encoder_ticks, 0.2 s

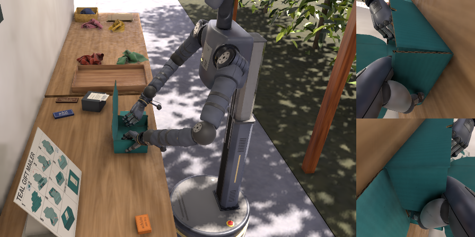R joints 20 42 -62 97 17 -17 -33, 497 -122 20, 71 -5 -71, 8 100 2, 0, tips 13 41 123, 21 54 125, 4 53 125, -12 51 122, -27 51 109. L joints 40 45 -82 90 83 -9 -85, 514 114 27, 64 -12 -76, 11 99 -7, 4, tips 15 -36 124, 22 -55 126, 4 -56 125, -12 -57 121, -27 -58 109. Torso joints 810. Base. Camera 566 1479 1062, -18 -83 -53, -98 19 5
2278,2527,1342,3150,2243,1852,1675,0,13,41,123,21,54,125,4,53,125,-12,51,122,-27,51,109,2500,2559,1119,3072,2997,1943,1075,4,15,-36,124,22,-55,126,4,-56,125,-12,-57,121,-27,-58,109,810,0,0,2048

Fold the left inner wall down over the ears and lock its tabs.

2272,2521,1338,3120,2237,1868,1671,0,18,67,111,20,39,119,4,45,122,-12,48,120,-27,50,109,2447,2539,1192,3074,2788,1898,1220,0,15,-63,112,20,-40,120,5,-48,122,-12,-53,120,-28,-54,108,809,0,0,2048
